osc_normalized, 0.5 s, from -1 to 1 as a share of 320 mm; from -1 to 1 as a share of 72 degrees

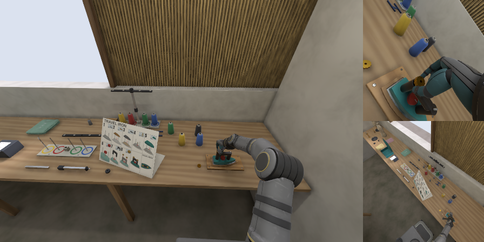R 629 -52 902, 2 0 -100, 97 26 2, 16, tips 13 20 105, 12 59 106, 5 38 58. Base. Camera 27 162 1575, 80 3 -59, 4 -100 0

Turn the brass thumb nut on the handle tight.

[0.000, 0.000, 0.000, 0.000, 0.000, 0.000, 0.95, -0.039, 0.038, 0.000, 0.041, -0.036, -0.003, 0.000, 0.000, 0.000, 0.000, 0.000, 0.000]
